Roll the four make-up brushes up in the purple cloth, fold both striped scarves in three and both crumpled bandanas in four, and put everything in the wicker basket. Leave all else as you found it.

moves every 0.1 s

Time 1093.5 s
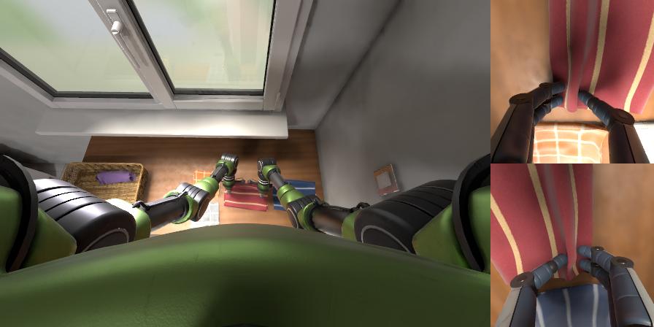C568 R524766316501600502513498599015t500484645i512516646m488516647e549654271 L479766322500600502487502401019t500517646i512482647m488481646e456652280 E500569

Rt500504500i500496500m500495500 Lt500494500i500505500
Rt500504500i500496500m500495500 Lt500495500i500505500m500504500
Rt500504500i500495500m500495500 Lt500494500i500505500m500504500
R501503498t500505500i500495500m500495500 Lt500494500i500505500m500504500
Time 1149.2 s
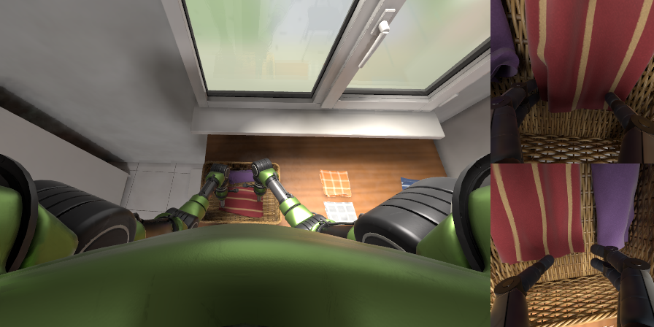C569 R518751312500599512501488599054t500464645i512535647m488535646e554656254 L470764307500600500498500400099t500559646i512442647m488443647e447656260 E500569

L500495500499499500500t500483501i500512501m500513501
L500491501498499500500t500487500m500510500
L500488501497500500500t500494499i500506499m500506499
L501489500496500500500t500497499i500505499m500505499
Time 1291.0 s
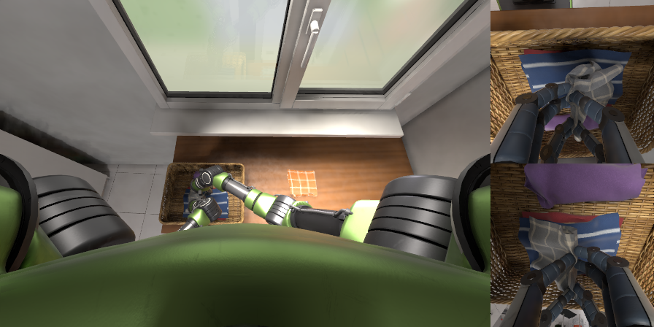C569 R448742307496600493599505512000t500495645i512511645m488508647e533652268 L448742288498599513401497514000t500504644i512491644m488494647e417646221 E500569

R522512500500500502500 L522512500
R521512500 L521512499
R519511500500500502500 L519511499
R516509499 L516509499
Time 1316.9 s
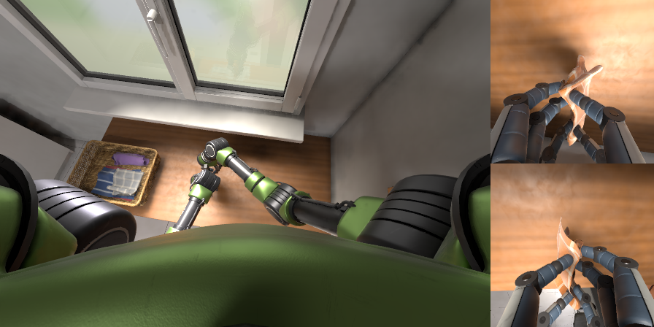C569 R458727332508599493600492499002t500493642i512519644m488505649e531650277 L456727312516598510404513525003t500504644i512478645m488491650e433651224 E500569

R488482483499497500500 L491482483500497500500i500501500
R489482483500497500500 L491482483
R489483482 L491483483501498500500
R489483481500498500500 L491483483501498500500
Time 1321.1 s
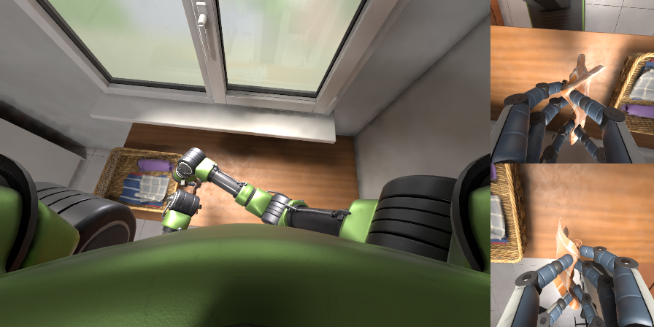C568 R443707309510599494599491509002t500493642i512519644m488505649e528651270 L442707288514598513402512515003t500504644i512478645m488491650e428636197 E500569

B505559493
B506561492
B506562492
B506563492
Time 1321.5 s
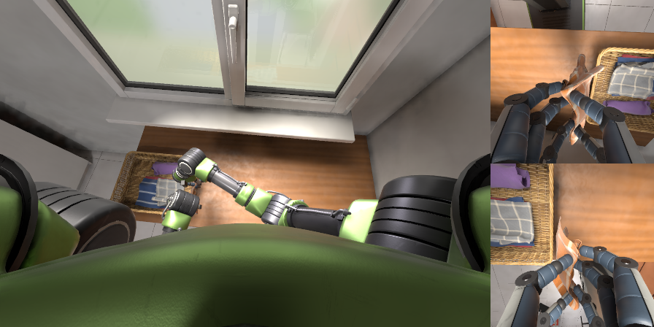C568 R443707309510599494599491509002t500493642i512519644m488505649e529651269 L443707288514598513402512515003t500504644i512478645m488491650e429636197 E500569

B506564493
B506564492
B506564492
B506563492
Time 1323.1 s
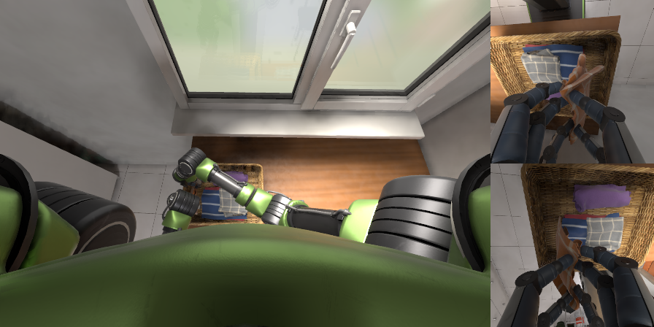C568 R444707309510599494599490509002t500493642i512519644m488505649e528651269 L443707288515598513402513515003t500504644i512478645m488491650e427636197 E500569

B502527497
B502522497
R502499499 B502517498
B502512499
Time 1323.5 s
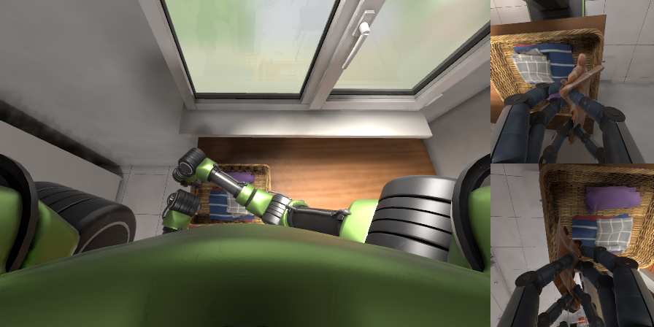C568 R444707309510599494599490509002t500493642i512519644m488505649e530651269 L443707288515598513402513515003t500504644i512478645m488491650e429636197 E500569

B501507499
hold
hold
hold
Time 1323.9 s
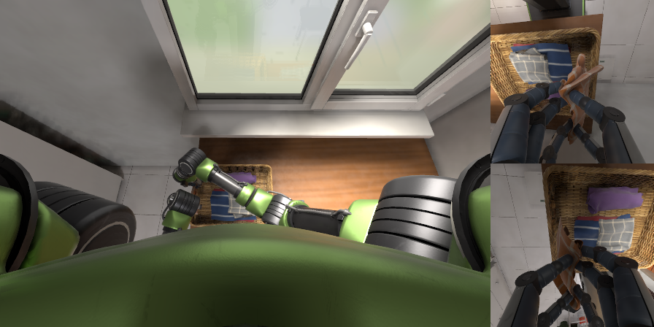C569 R444707309510599494599491509002t500493642i512519644m488505649e530651269 L443707288514598513402512515003t500504644i512478645m488491650e429636197 E500569

hold
hold
hold
hold
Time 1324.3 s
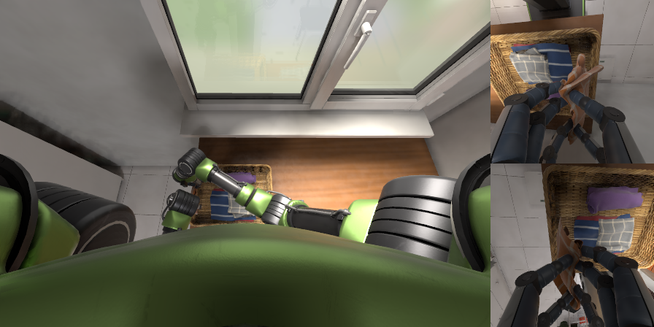C568 R443707309510599494599491509002t500493642i512519644m488505649e529651269 L443707288514598513402512515003t500504644i512478645m488491650e429636197 E500569

hold
hold
hold
R504502499 L504502499500500501500
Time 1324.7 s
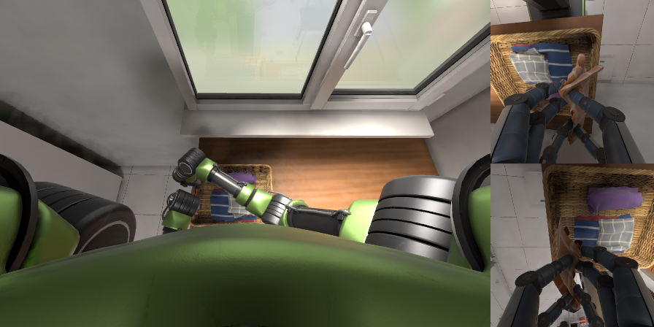C568 R443707309510599494599491509002t500493642i512519644m488505649e529651269 L443707288514598513402512515003t500504644i512478645m488491650e429636197 E500569

R506506498500499501500 L507506498500499502500
R509512497500499502500 L510512497500499503500
R511517496501499503500 L512517496501498504500
R511522496501499503500 L512521496501499505500
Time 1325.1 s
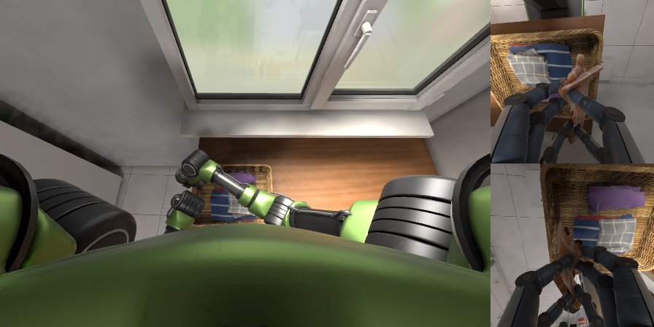C568 R445709308509599494599492510002t500493642i512519644m488505649e532652268 L445709288512598513402510515003t500504644i512478645m488491650e420637201 E500569

R510524496500499503500 L510524496500499505500
R508526496499500504500 L507526497499499505500
R506527497499500504500 L506527497498499504500
R504528498499500504500 L504528498499500504500
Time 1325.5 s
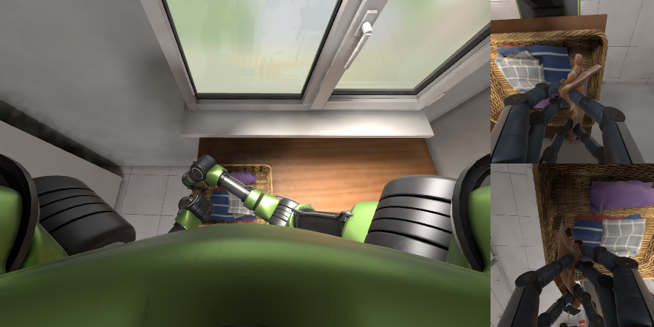C568 R448719307504600494599496511002t500493642i512519644m488505649e535653266 L448719286506599513401504513003t500504644i512478645m488491650e413640210 E500569

R502528499499500504500 L502528498499500504500
R499527499 L499527499499500504500
R497525499500500502500 L497525499
R497520499 L497520499500500502500
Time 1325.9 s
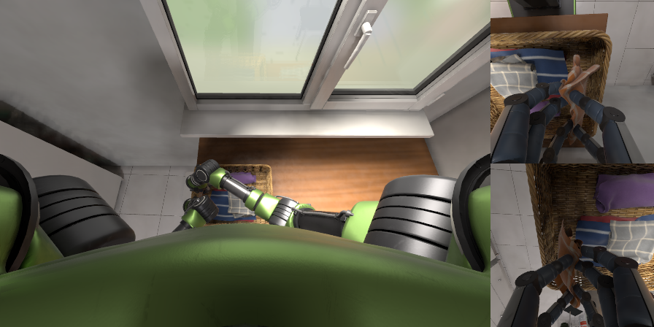C568 R447728307501600493599499511002t500493642i512519644m488505649e534653267 L448728286502599512401500513003t500504644i512478645m488491650e414642215 E500569

R497515499500500502500 L497515499
hold
L500503499500500501500
hold
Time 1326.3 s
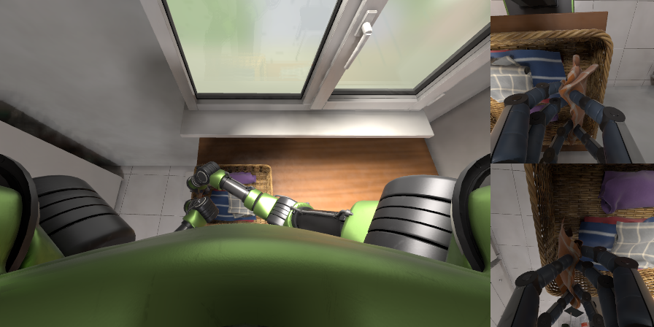C568 R446733307500600493599501511002t500493642i512519644m488505649e533653267 L446733286500599512401499513003t500504644i512478645m488491650e415643215 E500569

R501500499
hold
hold
hold
hold
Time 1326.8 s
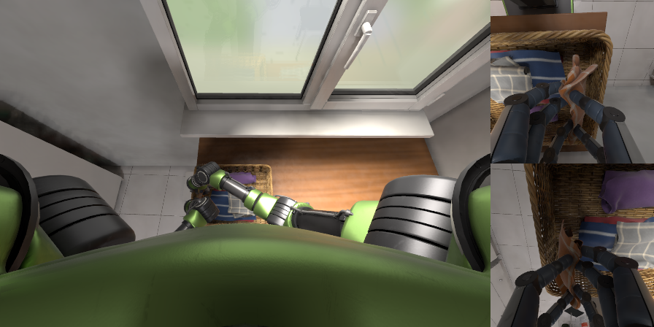C569 R446733307500600493599501511002t500493642i512519644m488505649e533653267 L446733286500599512401498513003t500504644i512478645m488491650e415643216 E500569

hold
L502499500
hold
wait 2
R501502499 L501503499
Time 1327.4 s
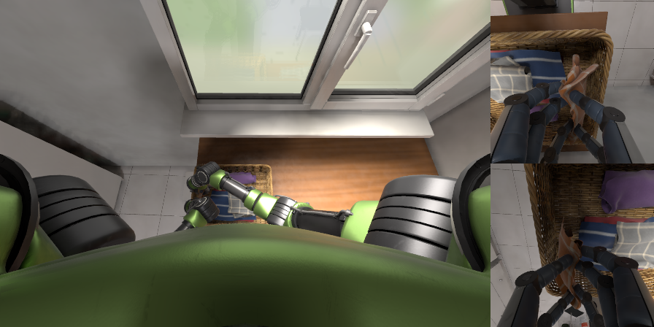C569 R446733307500600493599501511002t500493642i512519644m488505649e533653267 L447733286500599512401498513003t500504644i512478645m488491650e415643216 E500569

R502506499 L501506499
R503511499 L502511499
R504515500 L504514500
R506517500 L506517500
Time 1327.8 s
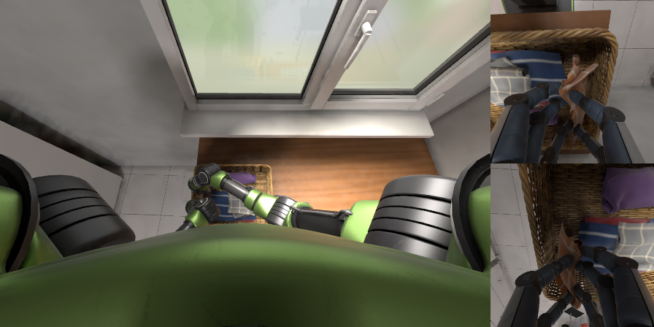C568 R447737307500600493599501511002t500493642i512519644m488505649e533652268 L447737286500599512401498513003t500504644i512478645m488491650e415644217 E500569

R509518500501500501500 L509518499
R511518500501500502500 L511518499
R514518500 L513518499500500499500
R515517500500500501500 L514517499500500498500
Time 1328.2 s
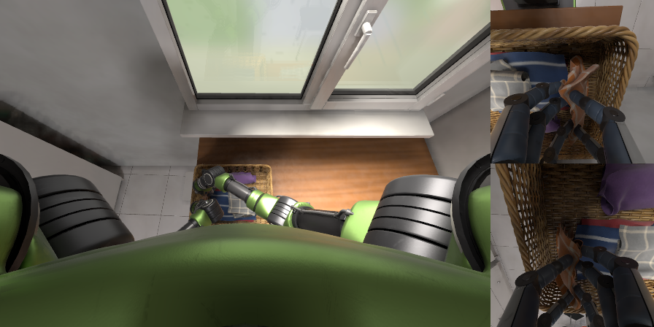C569 R450743307498600493599502511002t500493642i512519644m488505649e534653268 L451743286500599512401499513003t500504644i512478645m488491650e415646222 E500569

R516516499 L515516500
R516515499 L516515500500500498500
R516515500 L516515500500500498500
R516515500500500499500 L517515499500500497500
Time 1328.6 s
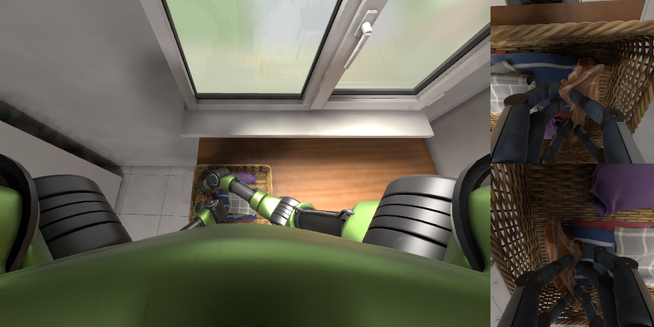C569 R455748307498600493599502511002t500493642i512519644m488505649e536653267 L455748286502599512401501513003t500504644i512478645m488491650e417648228 E500569

R517515499500500497500 L517515499500500496500
R517514499500500496500 L517514499500500495500
R517514499500500495500 L516514499500500495500
R517513500500500495500 L517513500500500495500
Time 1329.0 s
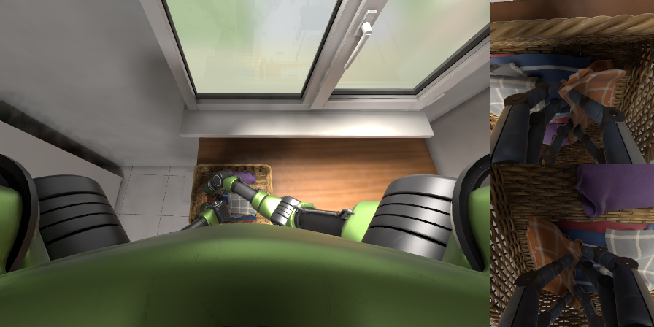C569 R461754307503600493599498511002t500493642i512519644m488505649e536653268 L461754286508599512401506513003t500504644i512478645m488491650e418650232 E500569

R517513500500500495500 L517512499500500495500
R517511500501500495500 L517511499500500495500
R517510499501500496500 L517509499500500496500
R515507499500500496500 L515507500500500496500
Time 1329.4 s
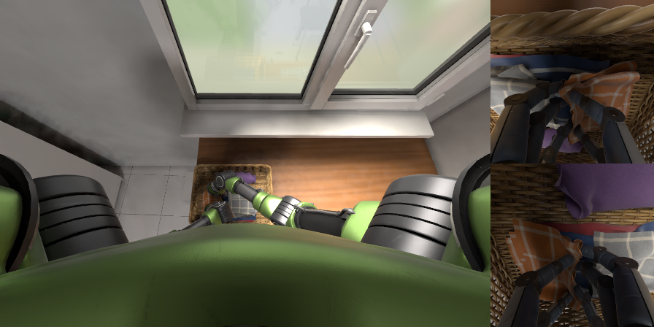C569 R467758307508599493599492511002t500493642i512519644m488505649e536653268 L467757286513598512402512513003t500504644i512478645m488491650e420651235 E500569

R512505499 L511505500
L507503499
L504501499500500499500
hold
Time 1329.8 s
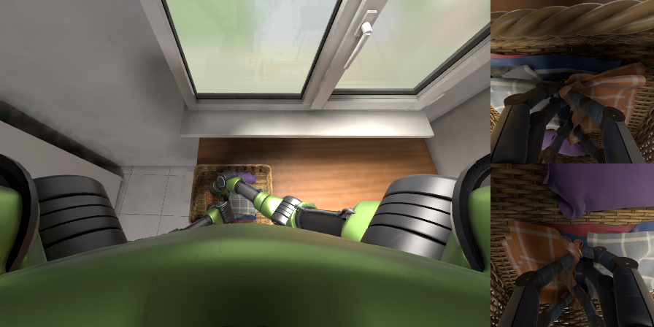C569 R469759307510599493599491511002t500493642i512519644m488505649e537653268 L469759286515598512402513513003t500504644i512478645m488491650e421652236 E500569

hold
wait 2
R501498499t500513494m500480489 L500498500t500494498m500515493
R500497499t500502498i500498499m500493494 L500497500t500503500i500499500m500505496
R500495499t500486503i500506502m500513498 L500495499t500518502i500495501m500489497
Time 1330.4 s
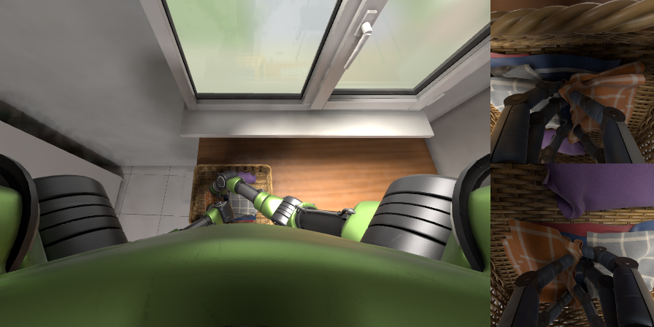C569 R469758307510599493599491511003t500492642i512519645m488506648e537653268 L469758286515598512402514513005t500507644i512477645m488491649e421652236 E500569

R500494499t500476503i500511502m500520498 L500494499t500525502i500493501m500481497
R500494499t500476503i500511502m500525500 L500494499t500522501m500479498
R499494500t500486501m500517500 L499494499t500511500m500487500
R499493500t500495500i500503500 L499494499500500501500m500494500
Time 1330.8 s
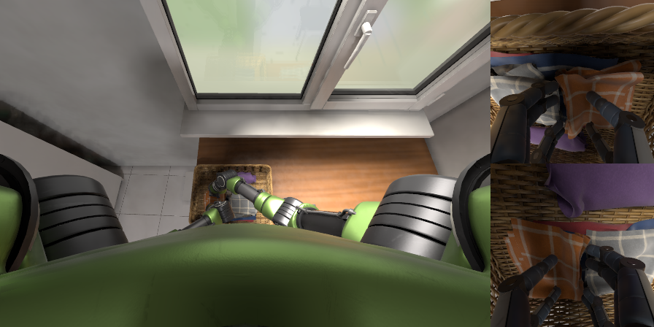C569 R469756307510599493599491511043t500469645i512529647m488529647e538654267 L469756286515598512402514513041t500530646i512471646m488472647e420651235 E500569

R499492500501500501500m500503500 L499493499500500502500
R500491499 L500492499
R500490499500500502500 L501490499500500502500
R501489499 L501488499500500503500
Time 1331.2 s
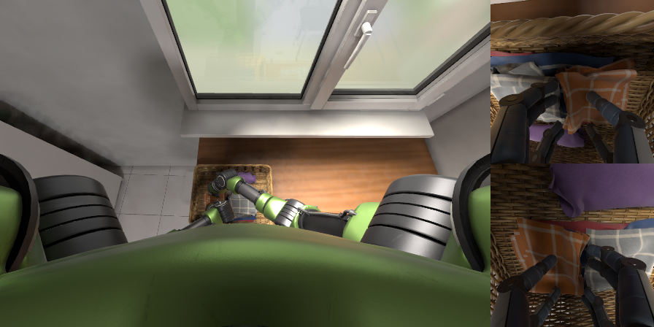C569 R468753307509599493599492511045t500468645i512530646m488530647e539654266 L469753286513598512402512513042t500530646i512471646m488471647e419651235 E500569

R501486499500500502500 L501486499500500503500
R501484499500500502500 L501484500500500503500
R501481499500500503500 L501481500500500504500
R501478499500500503500 L501478500500500504500
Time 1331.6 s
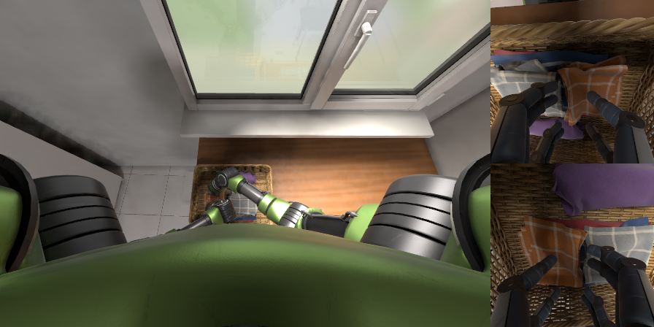C569 R468748307506600493599495511045t500468645i512530646m488530647e543655263 L469748286509599512401508513042t500530646i512471646m488471647e418651235 E500569

R501476500500500503500 L501476499500500505500
R501482499 L501482499
hold
R501497499500500501500
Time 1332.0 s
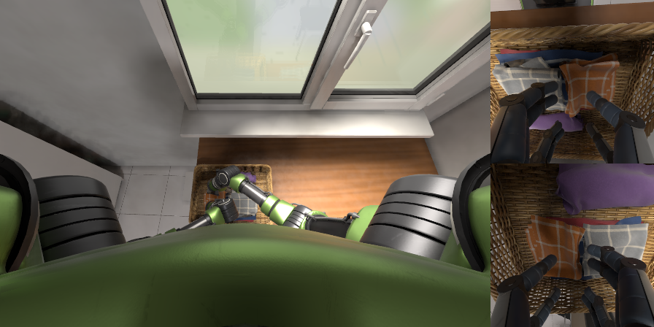C568 R468742307504600493599497511045t500468645i512530646m488530647e546656261 L469742286506599512401504513042t500530646i512471646m488471647e417650236 E500569

hold
hold
hold
R500499500500500499500t500491500i500509500m500509500 L500500499500500499500t500509500i500492500m500492500
R499499500500500498500t500483500i500517500m500517500 Lt500517500i500483500m500483500
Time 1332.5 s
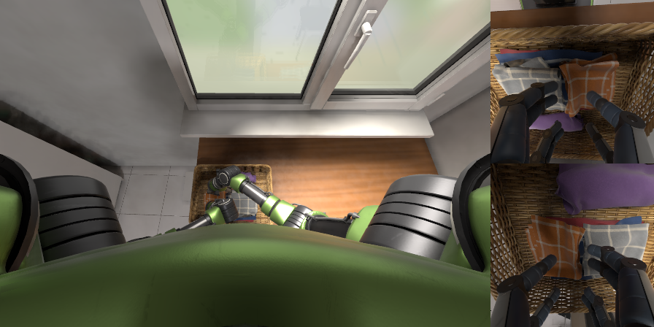C569 R468742307504600493599497511048t500467645i512532646m488532647e546656261 L469742286506599512401504513045t500532646i512470646m488470647e417650235 E500569

R498499500500500497500t500476500i500524500m500524500 L499499499500500497500t500524500i500476500m500476500
R497500500500501496500t500474500i500527500m500527500 L498499499500500496500t500526500i500473500m500473500
R497500501500501494500t500473500i500528500m500525500 L497500499501499494500t500527499i500477500m500477500
R497500501500501494500t500484501i500516500m500520499 L497500499501499494500t500518500i500483500m500483500
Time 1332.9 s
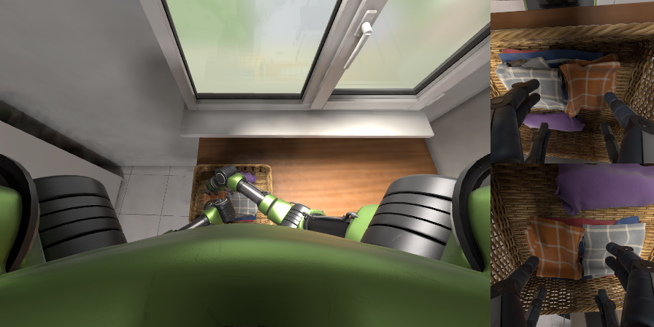C569 R468742307508599493599493510110t500436646i512563647m488562648e544655262 L468742286510599512401509513105t500562646i512440647m488440647e415649233 E500569

R497500501501501494500t500489499i500511499 L497500499500499494500t500512500i500488500m500487499
R498500501501501494500 L497500499500499494500t500506500i500491500m500492500
R498501501501501494500 L498501499500499494500m500495500
R498501501500501494500t500499500 L498501499500499494500
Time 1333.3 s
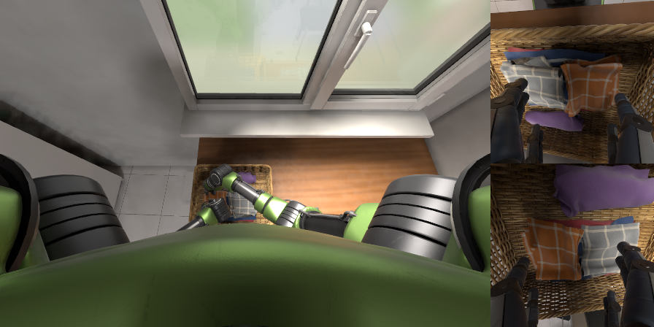C569 R467742308515599494598485509126t500425645i512574646m488574646e540654264 L467742286517598512402516511126t500575646i512426647m488426647e414648229 E500569

R498501500500501494500 L498501499500499494500
R498501500500501494500 L499501500500499494500m500501500
R499501500500500493500 L499501500500499494500
R499501500500501494500 L499502499500500494500
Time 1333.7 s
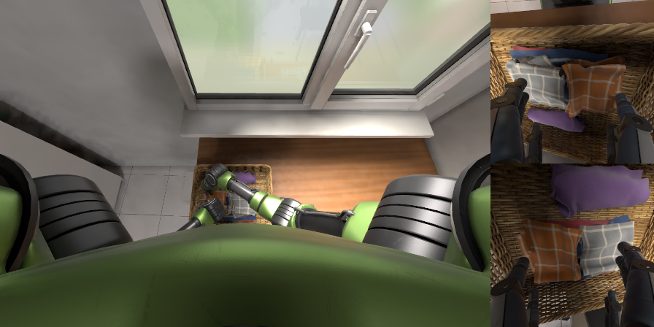C569 R466743308523597493597478508126t500425645i512574646m488574646e536653267 L466743286524596512403523510126t500575646i512426647m488426647e415647224 E500569

R499502500500501494500 L499502499500499494500
R500503499500501495500 L500503499501499495500
R500505499 L500505500
R501509499 L501509499500500498500
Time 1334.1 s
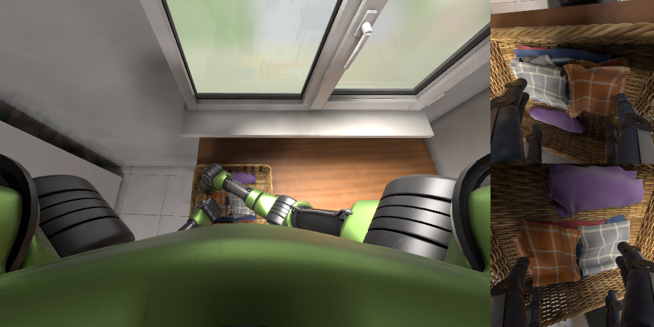C568 R466744308529596493596472507126t500425645i512574646m488574646e533652269 L466744286530595513405529510126t500575646i512426647m488426647e416646221 E500569

R501513500 L501513499
R501517500 L501517500
R501519500 L501519499
R501520499 L501520499
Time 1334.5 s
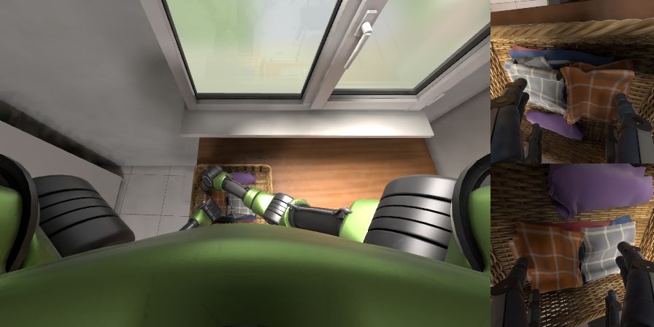C569 R466750308529595493596471507126t500425645i512574646m488574646e530651271 L466749286531594512405530510126t500575646i512426647m488426647e418647222 E500569

R500516500 L500517499
R501512499 L501512500
R501507499 L501507500
L501503499
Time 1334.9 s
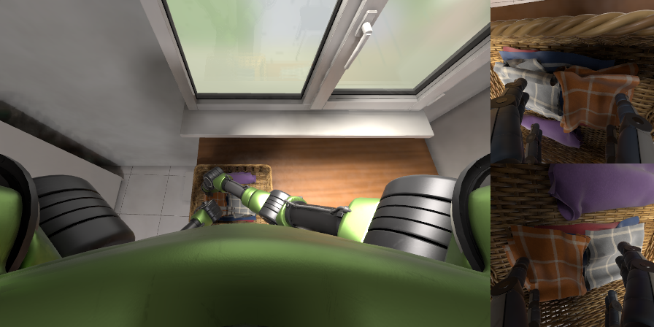C569 R466754308529595493596472507126t500425645i512574646m488574646e527650272 L466754286531594512405530509126t500575646i512426647m488426647e420648224 E500569

hold
hold
hold
R501501499 L500500499
R500502499 L500502499
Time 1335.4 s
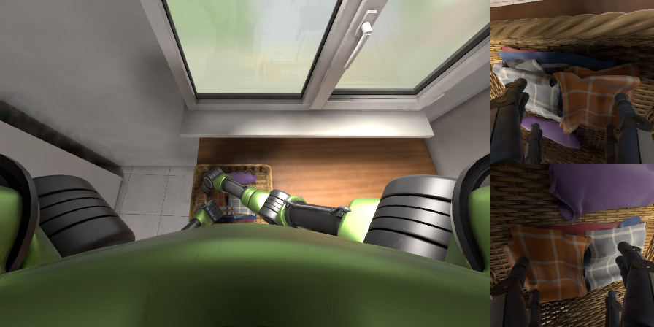C569 R466755308529595493596472507126t500425645i512574646m488574646e527650273 L466755286531594512405530510126t500575646i512426647m488426647e419648224 E500569

R500504500 L500504499
R500505500 L500505500
R500505500 L500505500
R500504500 L501505500
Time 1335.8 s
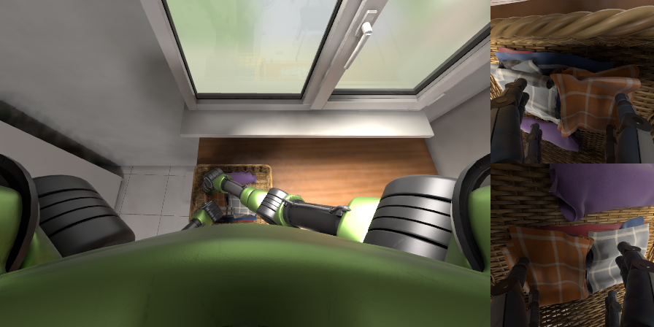C569 R466757308529595493596472507126t500425645i512574646m488574646e525649274 L466757286531594512405530510126t500575646i512426647m488426647e420648224 E500569

R501504499 L501504500
R501503499 L501503499
R501503499 L501503499
hold
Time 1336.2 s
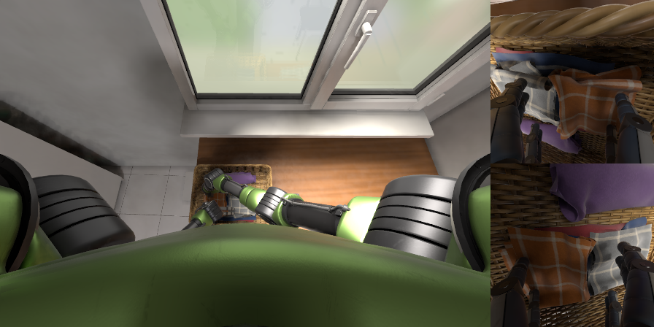C569 R466758308529595493596472507126t500425645i512574646m488574646e524648274 L466758286531594512405530510126t500575646i512426647m488426647e421649225 E500569

R501502499 L501502499
L501502499
R501502499
L501502500
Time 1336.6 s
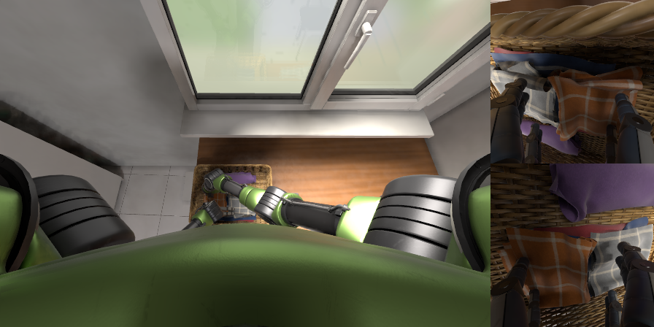C569 R466759308529595493596472507126t500425645i512574646m488574646e523648275 L466759286531594512405530510126t500575646i512426647m488426647e421649225 E500569

R500502500
L500502499
R501501500
hold
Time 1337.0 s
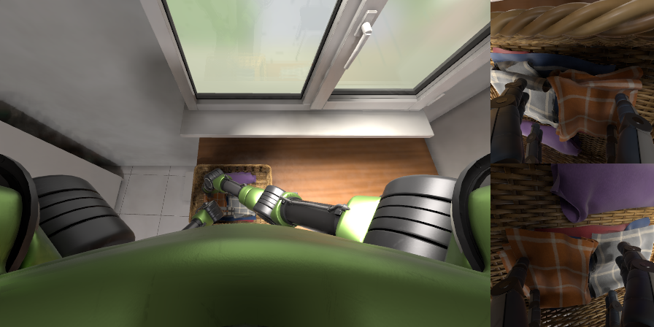C568 R466759308529596493596472507126t500425645i512574646m488574646e522648276 L466759286530594512405529510126t500575646i512426647m488426647e421649225 E500569

L501501499
R501499499 L501500499
hold
hold
hold
